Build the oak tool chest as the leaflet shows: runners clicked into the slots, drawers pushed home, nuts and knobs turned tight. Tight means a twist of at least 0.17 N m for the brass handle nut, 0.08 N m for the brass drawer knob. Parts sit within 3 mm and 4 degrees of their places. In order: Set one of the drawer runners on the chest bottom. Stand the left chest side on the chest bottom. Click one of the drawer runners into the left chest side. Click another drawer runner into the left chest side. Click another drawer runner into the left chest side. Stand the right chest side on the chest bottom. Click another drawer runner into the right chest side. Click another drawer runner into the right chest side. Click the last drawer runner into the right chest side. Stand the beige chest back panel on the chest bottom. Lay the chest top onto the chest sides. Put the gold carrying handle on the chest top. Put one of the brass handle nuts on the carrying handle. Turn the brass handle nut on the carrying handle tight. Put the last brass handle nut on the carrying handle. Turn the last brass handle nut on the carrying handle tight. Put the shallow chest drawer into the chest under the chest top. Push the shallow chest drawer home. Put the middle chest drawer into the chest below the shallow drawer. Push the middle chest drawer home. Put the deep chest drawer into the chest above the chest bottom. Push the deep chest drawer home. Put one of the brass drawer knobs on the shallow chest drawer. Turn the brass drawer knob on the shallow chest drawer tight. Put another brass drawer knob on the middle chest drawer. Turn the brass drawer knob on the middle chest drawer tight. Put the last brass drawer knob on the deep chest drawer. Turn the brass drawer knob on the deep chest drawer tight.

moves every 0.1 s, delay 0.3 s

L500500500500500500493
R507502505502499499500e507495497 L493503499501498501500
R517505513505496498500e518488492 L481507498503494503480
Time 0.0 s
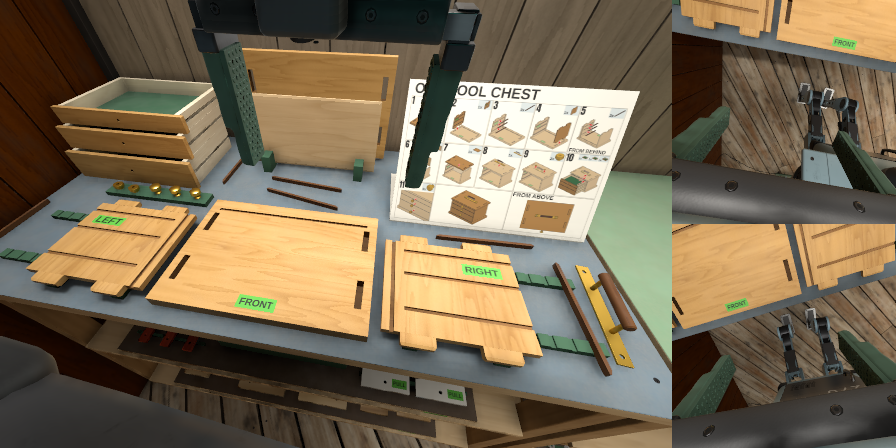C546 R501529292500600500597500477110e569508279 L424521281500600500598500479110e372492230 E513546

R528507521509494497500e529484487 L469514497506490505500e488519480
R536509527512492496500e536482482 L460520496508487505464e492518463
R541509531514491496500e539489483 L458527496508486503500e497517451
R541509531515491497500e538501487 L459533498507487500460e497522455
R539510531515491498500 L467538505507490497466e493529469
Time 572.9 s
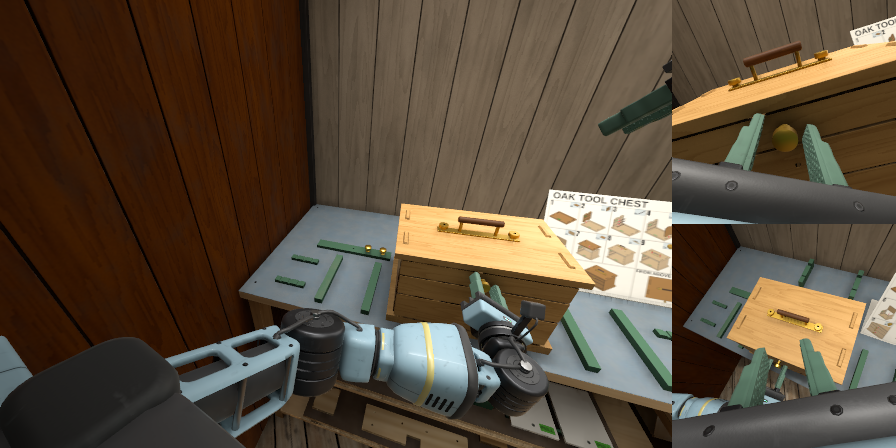C531 R602520350479573565595500531034e605527254 L582601360525498597588542478042e492592311 E530531

L500499500486501447500
L499500501486501447500
L499501500489501461500e499508493
L500500500495500483500
L500499500499500496500
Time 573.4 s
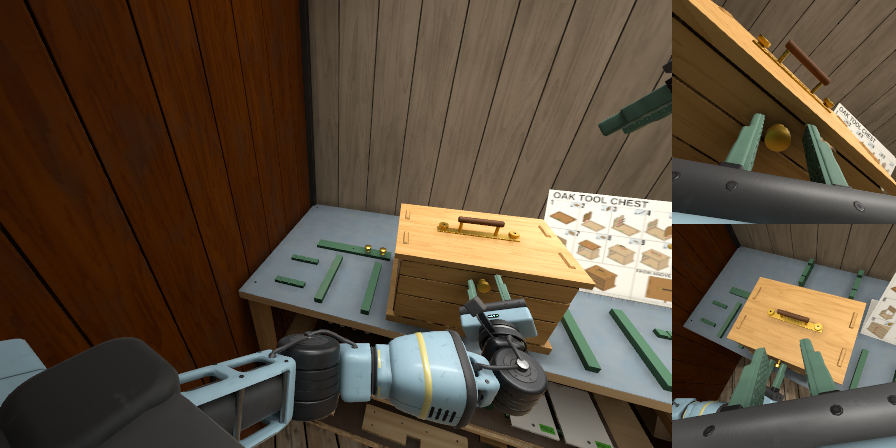C531 R602520350479573565595500531034e605527254 L582601360525498597580444478042e491598306 E530531

hold
hold
L500502501501500501500
L500505502501500501460
L500505501500500501460
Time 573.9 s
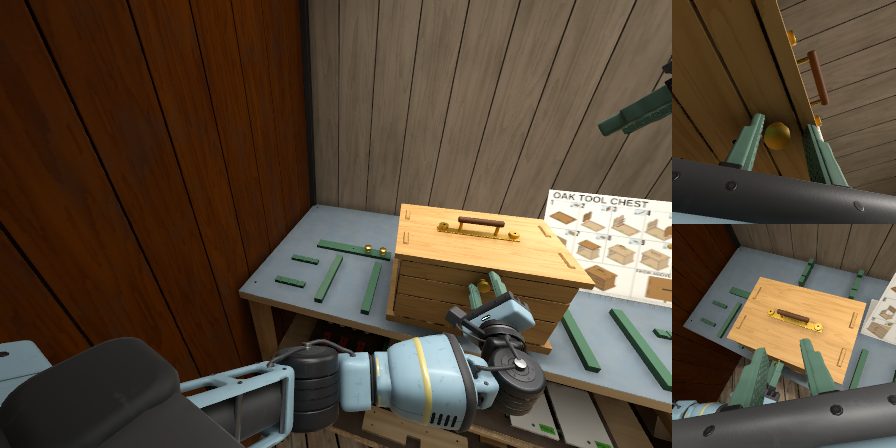C531 R602520350479573565595500531034e605527254 L581601360525498597555418485042e491601304 E530531

L500502500500500501460
L500500500500500500473
hold
L500500501
hold
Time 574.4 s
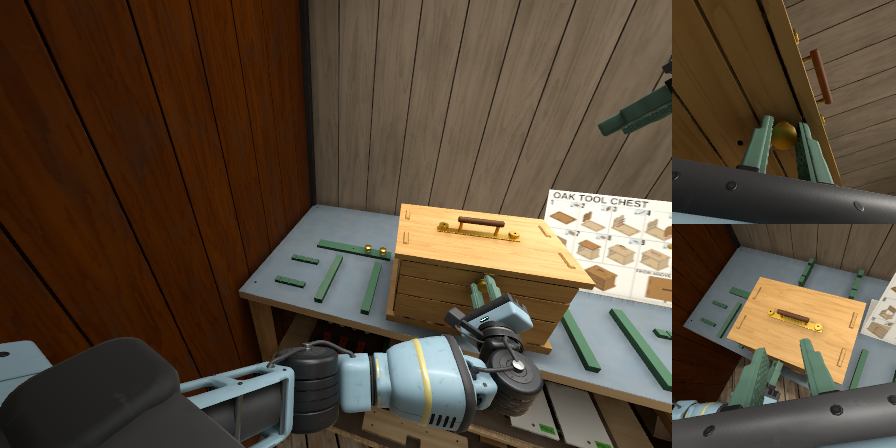C531 R602520350479573565595500531034e605527254 L581603361525498597556419484024e491601304 E530531

L500500502
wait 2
L500500503
L500500502503500510500
L500500502507500526500
L500501502510499536500
L500501502511499539500
L500501502510499539500
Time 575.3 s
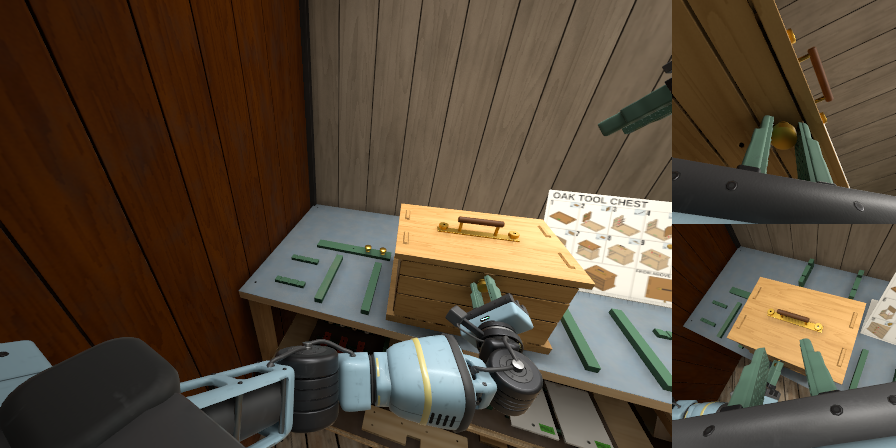C531 R602520350479573565595500531034e605527254 L581602361525498597564426482024e491601304 E530531

L500501502510499539500
L500501502511499539500
L500501502511499540500
L500502502511499540500
L499502503511499539500
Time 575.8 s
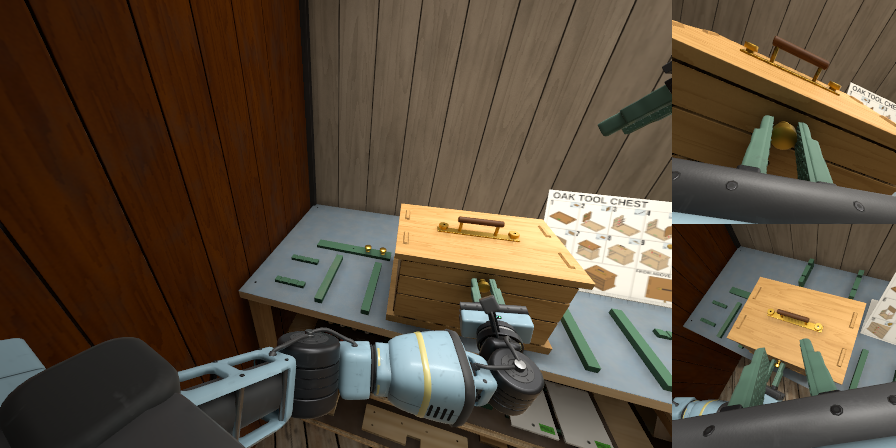C531 R602520350479573565595500531034e605527254 L582602361525498597596490475024e491597307 E530531

L499502503511499539500
L499501503510498540500
L499501503511498540500
L499501502511499539500
L499501503511499539500
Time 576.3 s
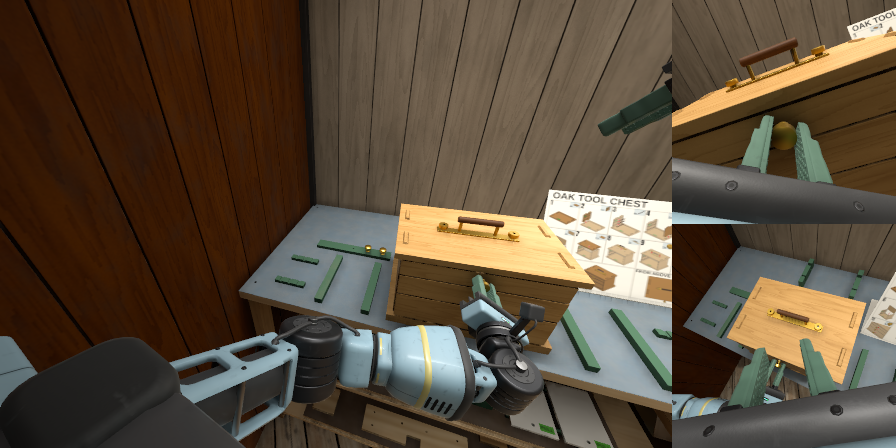C531 R602520350479573565595500531034e605527254 L582602361526498597577561481024e492593311 E530531

L499501502511499539500
L499501502511499539500
L500501502511499539500
L500501503511499539500
L499501503511499539500
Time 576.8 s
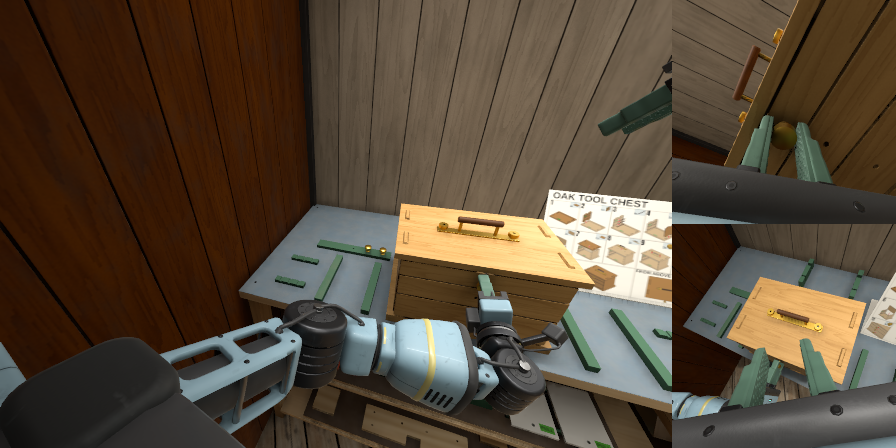C531 R602520350479573565595500531034e605527254 L582602361525498597515599498024e493588313 E530531

L499500502512499539500
L500500502512499539500
L500501502511499539500
L500501502511499539500
L500501502511499539500
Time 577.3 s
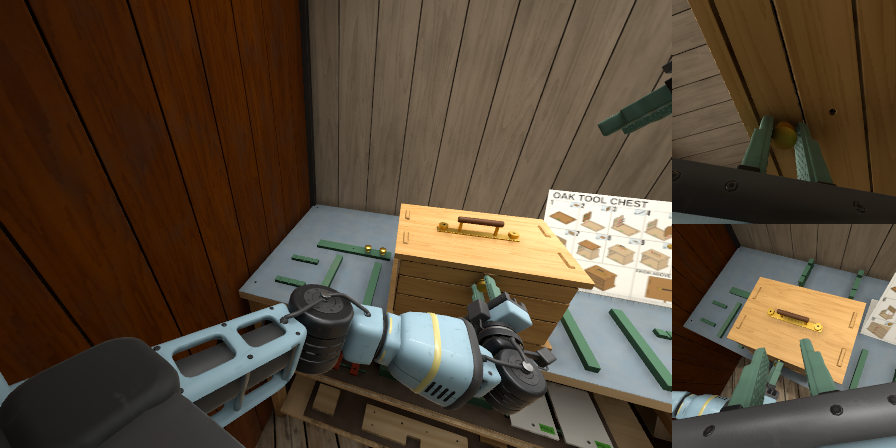C531 R602520350479573565595500531034e605527254 L582602361525498597445582516024e494582315 E530531

L500501503511499539500
L500501503511500539500
L500501502511500539500
L500501502511499539500
L501501502511499539500
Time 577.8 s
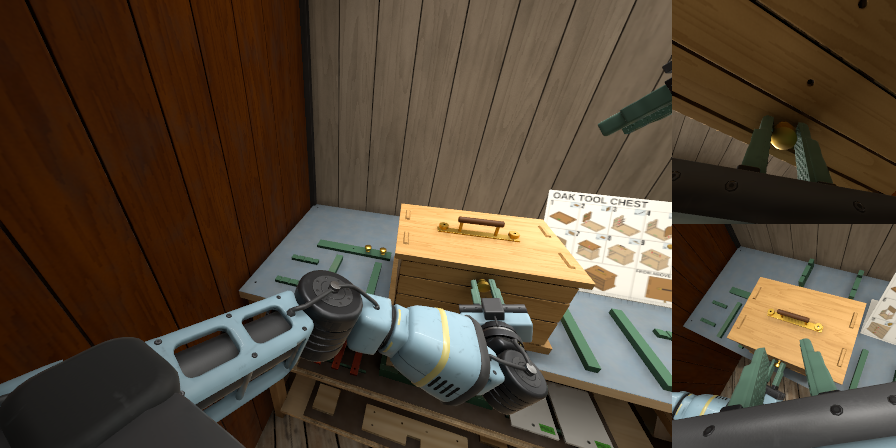C531 R602520350479573565595500531034e605527254 L582602362524498597405521524024e497576316 E530531

L501501502510499539500
L501501502508499532500
L500501502504500516500
L501501502501500505500
hold
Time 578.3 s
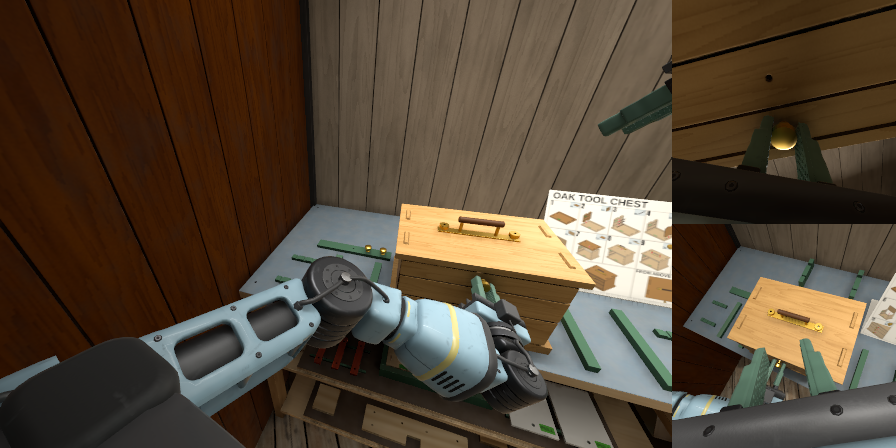C531 R602520350479573565595500531034e605527254 L582602362524498597416449520024e500570316 E530531

hold
L501502502500500500500
L500501501500500500518
hold
hold
hold
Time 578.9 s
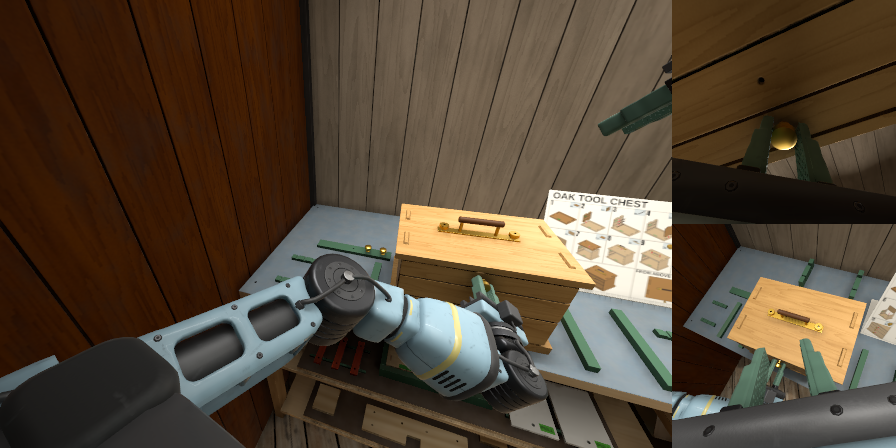C531 R602520350479573565595500531034e605527254 L582602362524498597421442518024e500569316 E530531

L501499499497500489500
L501500499491501468500
L500501501487501452500
L500501501485501446500
L500500500485501445500e493517499
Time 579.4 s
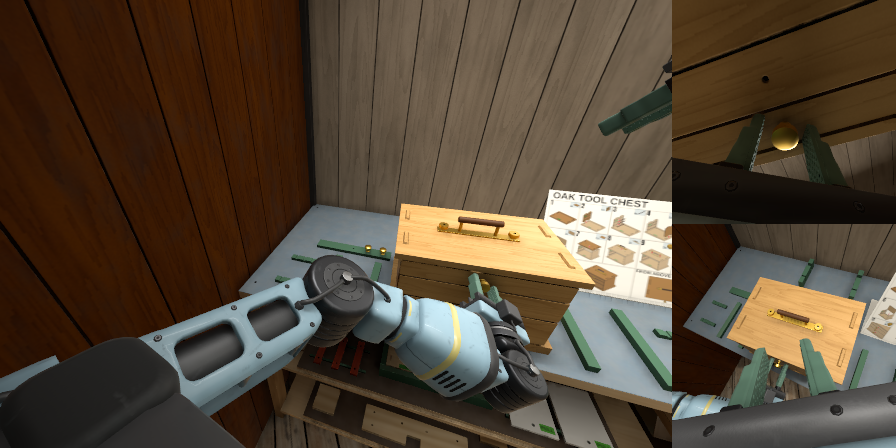C531 R602520350479573565595500531034e605527254 L582602362524498597414453521042e500569316 E530531

L500500499485501445500
L500499500485501445500
L499500501485501445500
L500500500485501445500e496516495
L500500499485501445500
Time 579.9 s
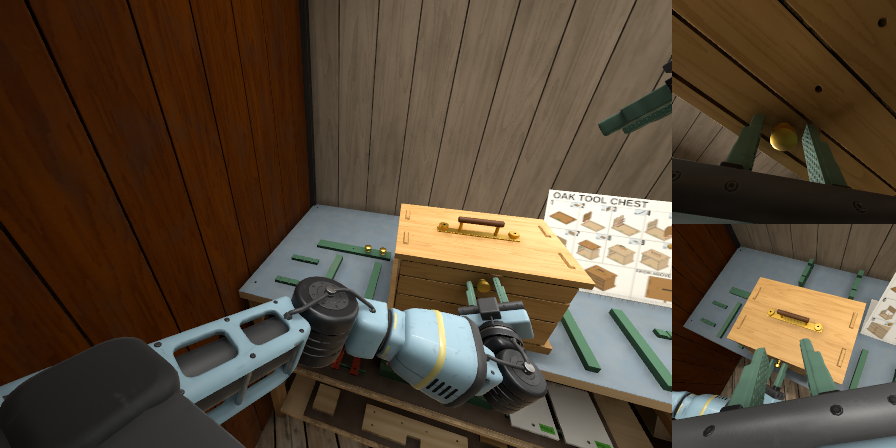C531 R602520350479573565595500531034e605527254 L582603362525498597419554522042e496579315 E530531

L500499499485500446500
L500501500485501446500e497516493
L500500500485501445500
L499500500485501445500
L500500500485501445500e498513491
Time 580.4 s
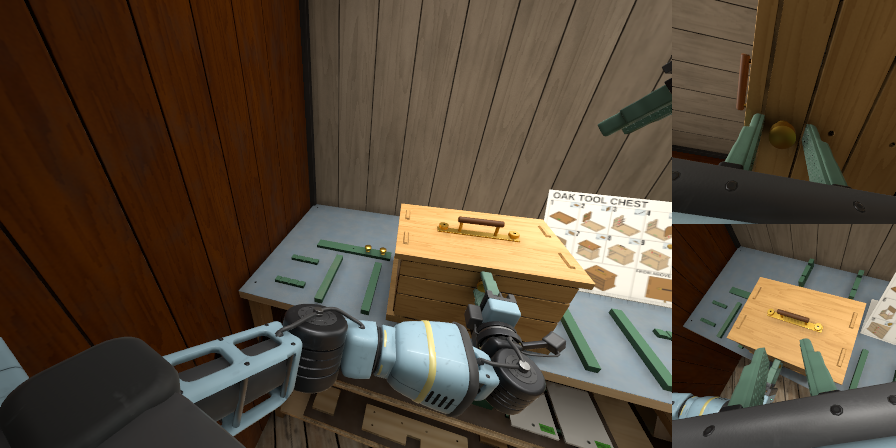C531 R602520350479573565595500531034e605527254 L582603362524498597507600500042e493589312 E530531

L500500500485501446500
L500500500485501445500
L500501500485501445500e499512490
L500500500485501445500
L500499500485501446500
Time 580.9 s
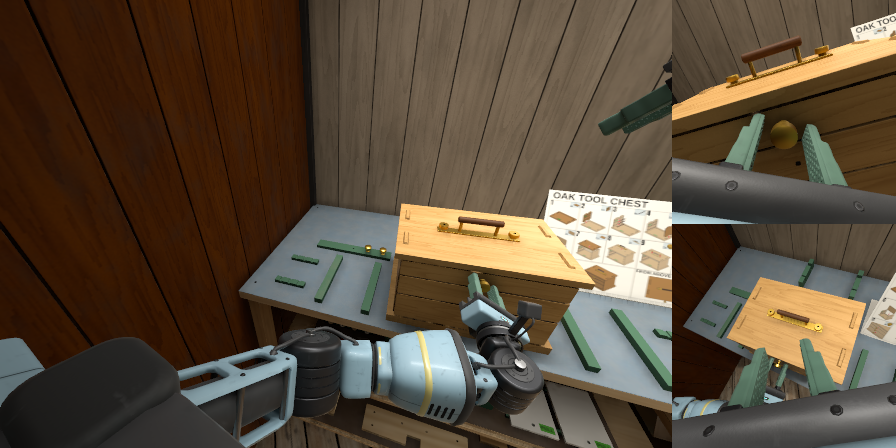C531 R602520350479573565595500531034e605527254 L582603362525498597588542478042e492597307 E530531

L499500499485501446500e500510489
L499500500486501445500
L500500500488501455500
L500501500494500477500
hold
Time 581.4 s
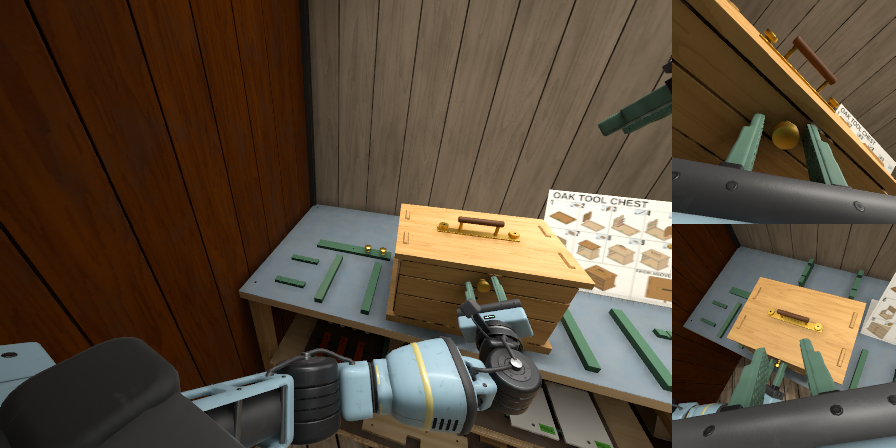C531 R602520350479573565595500531034e605527254 L582603361525498597578440479042e491603301 E530531

L500500500500500500500
hold
hold
hold
L499499499
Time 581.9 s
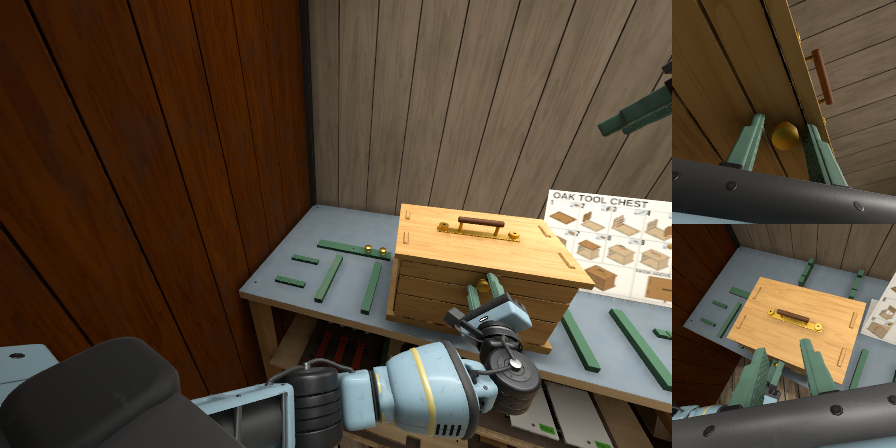C531 R602520350479573565595500531034e605527254 L582603361525498597555418484042e492605299 E530531

L498498499500500500460
L499499500500500500460
L500500500500500500468
hold
hold
L500500501
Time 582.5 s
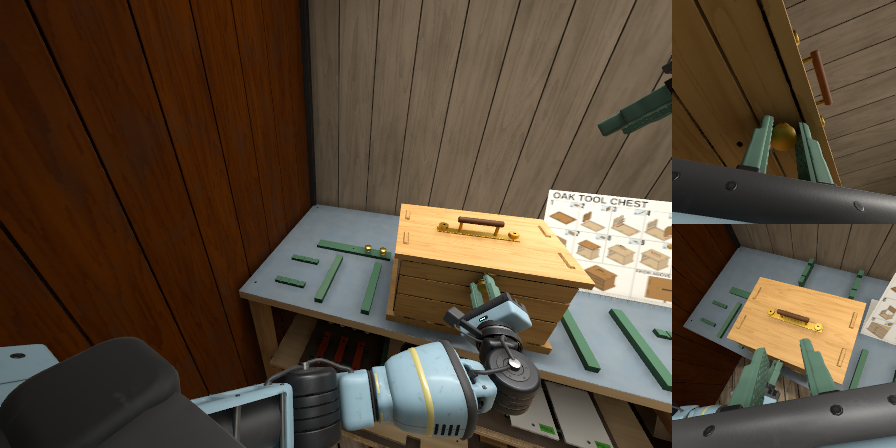C531 R602520350479573565595500531034e605527254 L581603361525498597555418484024e491605299 E530531

L500500502
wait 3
L501500502502500508500
L501500502506499523500
L501501502509499534500
L500501502511499538500
L500501502511499540500
L500501502510499539500
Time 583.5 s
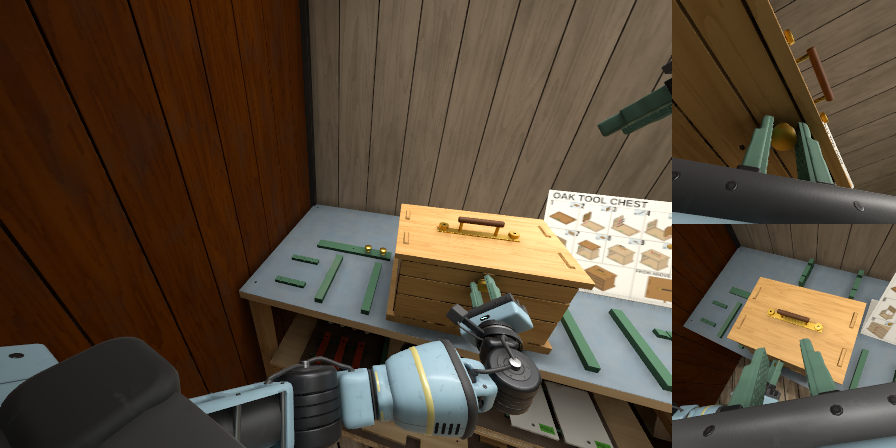C531 R602520350479573565595500531034e605527254 L582602361525498597567428482024e492605300 E530531

L500502502510499539500
L499501502511499540500
L499501502511499540500
L499501502511498539500
L499501502511498539500
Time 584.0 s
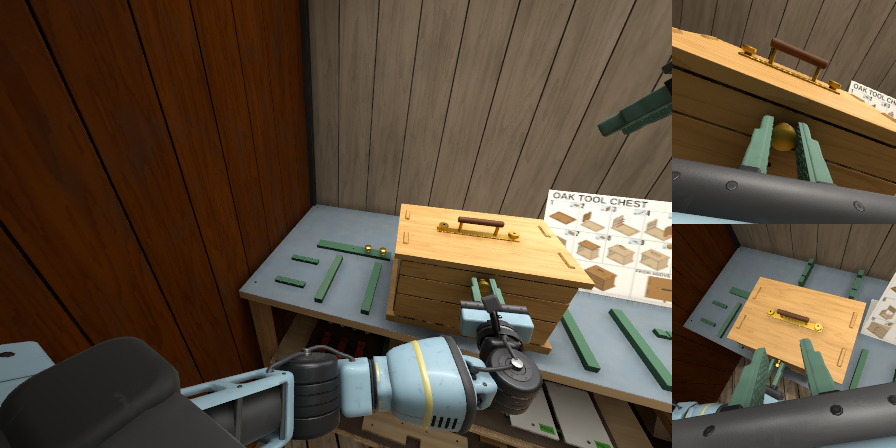C531 R602520350479573565595500531034e605527254 L582602361525498597597495475024e491602303 E530531

L499501502510499539500
L499500502510499539500
L499500502511499539500
L499500502511499540500
L499500503511498539500
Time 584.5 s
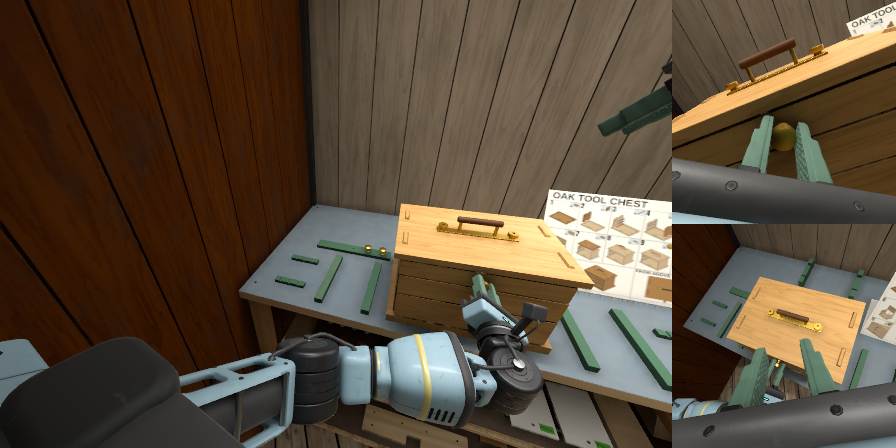C531 R602520350479573565595500531034e605527254 L582602361526498597574565482024e491598306 E530531

L499500503512498539500
L499499502512499539500
L499499502511499539500
L499499502511499539500
L499499502512499539500
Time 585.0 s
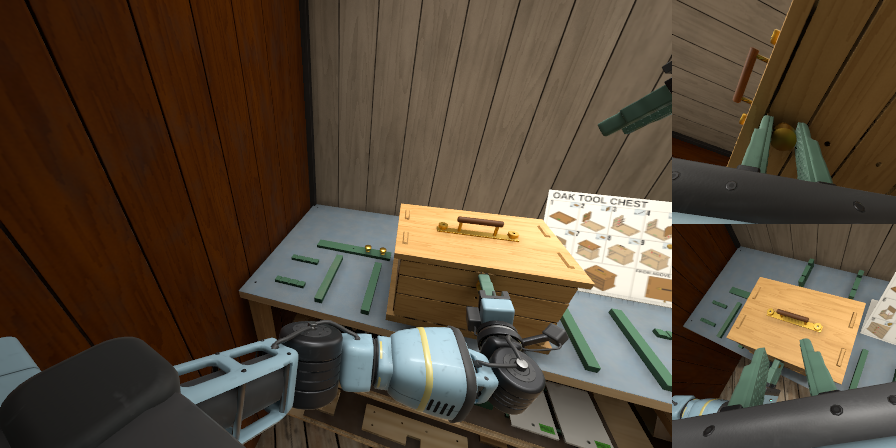C531 R602520350479573565595500531034e605527254 L582603361525499597511599499024e492594310 E530531

L499498502512499539500
L500498502512499539500
L500498502511499539500
L500498502511499539500
L500498502512500539500
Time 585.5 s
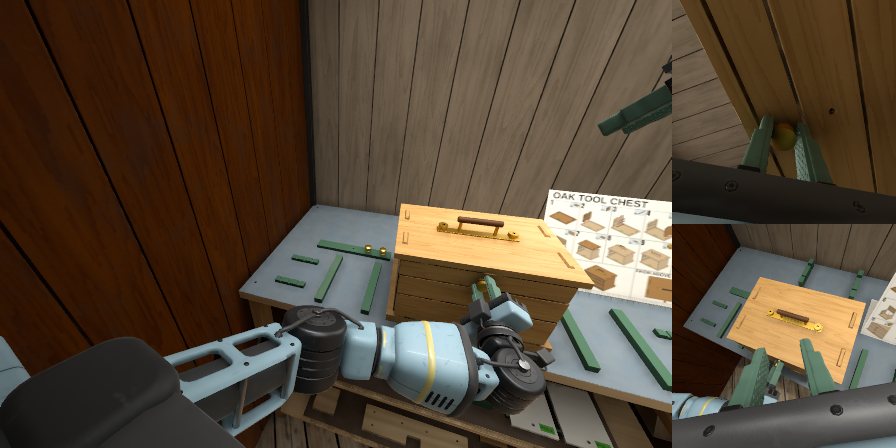C531 R602520350479573565595500531034e605527254 L582603362525499597442580516024e493589312 E530531

L500498502512500539500
L500498502511499539500
L500498501511499539500
L501498501512499538500
L501499501512500539500
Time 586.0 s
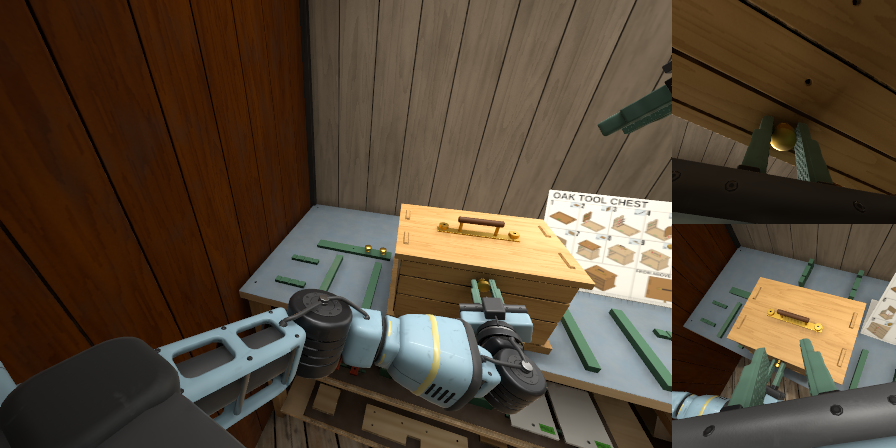C531 R602520350479573565595500531034e605527254 L582603362525499597404517525024e494583315 E530531

L501499501510500534500
L501499501506499520500
hold
L501499501500500501500
hold
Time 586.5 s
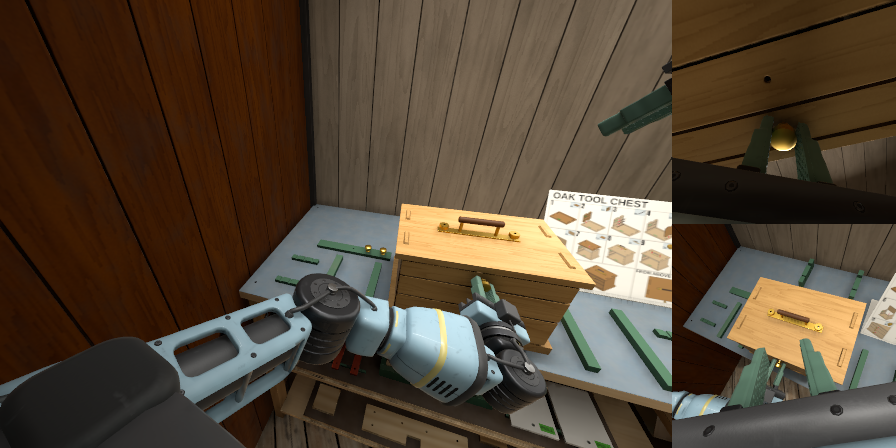C531 R602520350479573565595500531034e605527254 L582603362524498597417447520024e496577316 E530531

hold
L500500500500500500518
hold
hold
hold
L500500500498500493500
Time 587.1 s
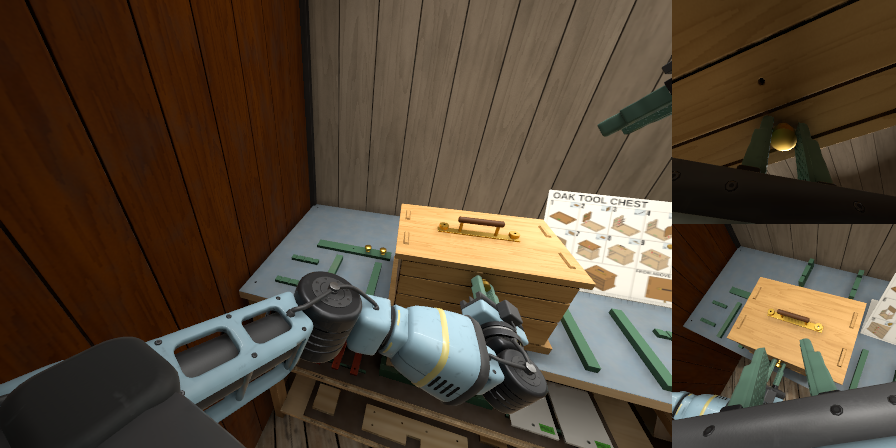C531 R602520350479573565595500531034e605527254 L582603362524498597420442519029e497577316 E530531

L501499500493501472500
L501498501488501454500
L500498501486501447500
L500499500485501445500
L500499499485501445500e496515495
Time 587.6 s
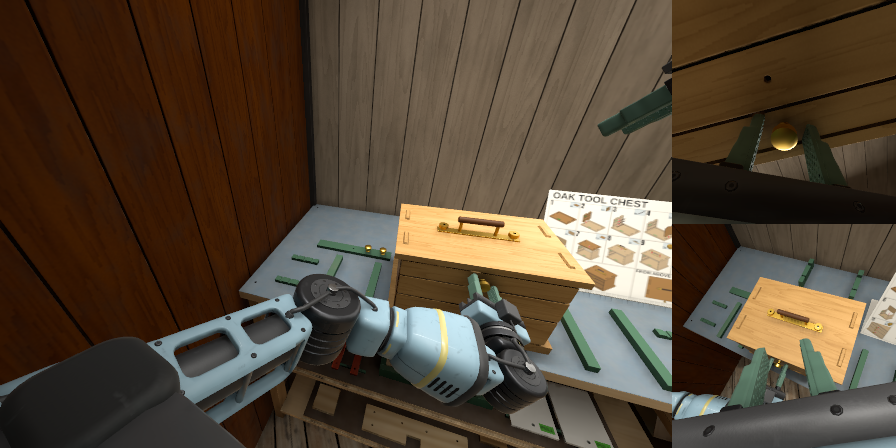C531 R602520350479573565595500531034e605527254 L582603362524498597411459521042e496579315 E530531

L500499500485501445500
L500499500485501445500
L500501500485500446500
L500499499485500446500e499513492
L500500499485501445500
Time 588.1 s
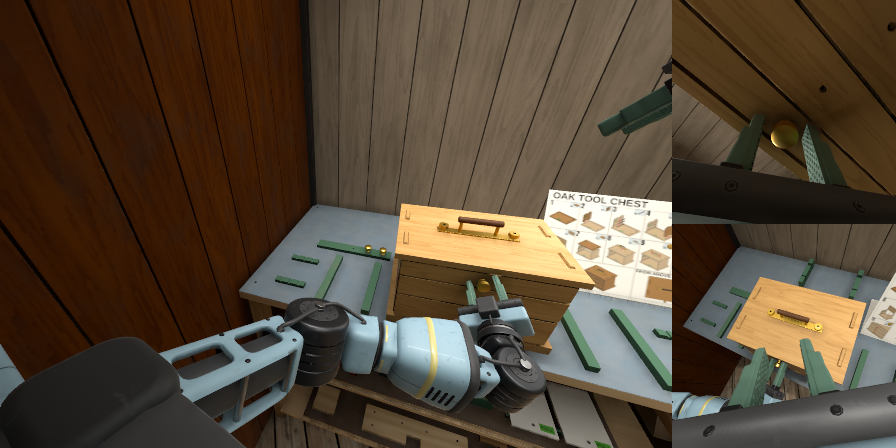C531 R602520350479573565595500531034e605527254 L582602362525498597422559521042e493588313 E530531

L500500500486501445500
L500500500486501445500
L499499500485501445500e499511491
L500500500485501446500
L500499500485501445500
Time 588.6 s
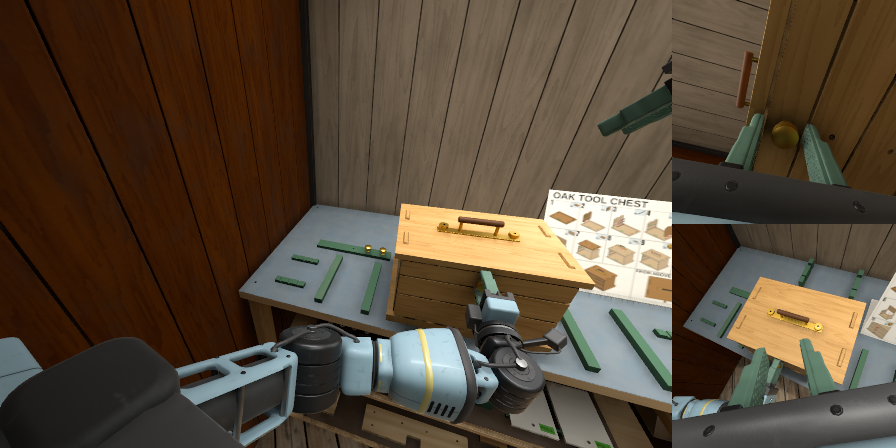C531 R602520350479573565595500531034e605527254 L582602362525498597513599498042e492596307 E530531

L500501500485501445500
L500500500485501445500e500509491
L499500500485501445500
L499499500485501445500
L500499500486501445500e501507490
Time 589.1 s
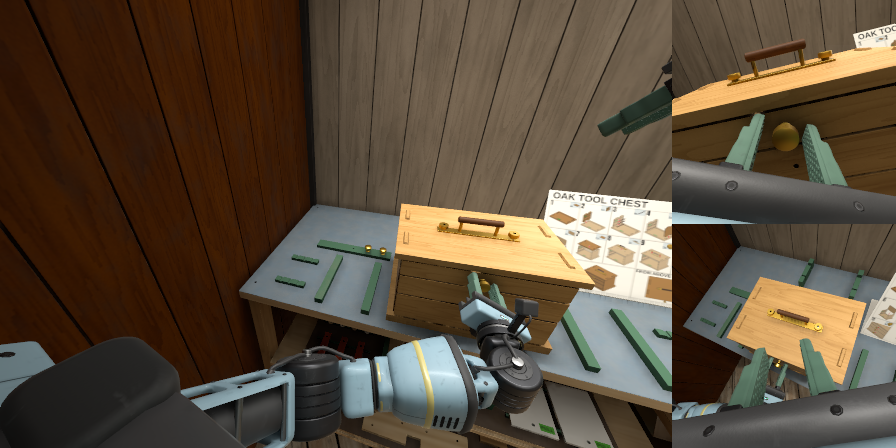C531 R602520350479573565595500531034e605527254 L582603362525498597591536478042e492603301 E530531

L500500499486501446500
L500500500487501452500
L500500500492501472500
hold
hold
